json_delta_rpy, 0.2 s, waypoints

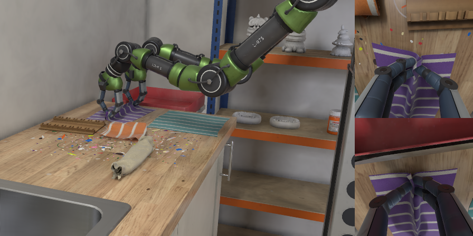R 727 -126 938, 0 0 -100, -100 4 0, 0, tips 0 -11 146, 12 7 147, -12 5 147. L 736 79 937, 0 0 -100, 100 -2 0, 0, tips 0 10 146, 12 -5 147, -12 -3 148. Base. Camera 93 1395 1330, 27 -92 -27, -95 -30 5

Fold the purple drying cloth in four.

{"right": {"position": {"x": 4.8, "y": 1.5, "z": 25.0}, "rotation": {"roll": -0.3, "pitch": 0.6, "yaw": 0.0}, "thumb": {"thumb_x": 0.0, "thumb_y": 10.1, "thumb_z": -4.1}, "index": {"index_x": 0.0, "index_y": -6.8, "index_z": -2.9}, "middle": {"middle_x": 0.0, "middle_y": -7.6, "middle_z": -3.2}}, "left": {"position": {"x": 4.8, "y": 1.5, "z": 25.0}, "rotation": {"roll": -0.2, "pitch": 0.5, "yaw": 0.0}, "thumb": {"thumb_x": 0.0, "thumb_y": -10.2, "thumb_z": -3.8}, "index": {"index_x": 0.0, "index_y": 7.9, "index_z": -3.0}, "middle": {"middle_x": 0.0, "middle_y": 8.5, "middle_z": -3.9}}, "base": {"forward": -0.1, "left": 0.3, "turn_left": 0.0}}
